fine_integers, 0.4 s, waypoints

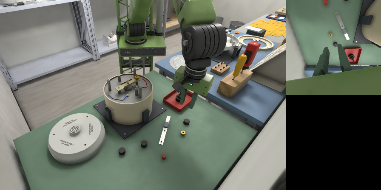R 917 169 154, 0 0 -100, -59 -81 1, 26. Base. Camera 1347 -15 585, -75 4 -66, 5 100 0
91713,16866,15418,29800,-9769,-35,2561,0,0,0

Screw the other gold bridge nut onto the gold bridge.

92786,17714,5725,31350,-1541,16,2504,13,-8,-2
